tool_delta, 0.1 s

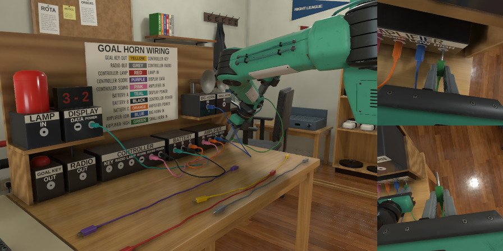R 326 135 1426, -36 87 33, 67 0 74, 14. L 186 311 1343, -38 86 35, 67 0 74, 14. Base. Camera 359, 0 19 98, 100 0 0

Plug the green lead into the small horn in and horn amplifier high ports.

R500500500500500500486 L507500504500500500486 B500500500
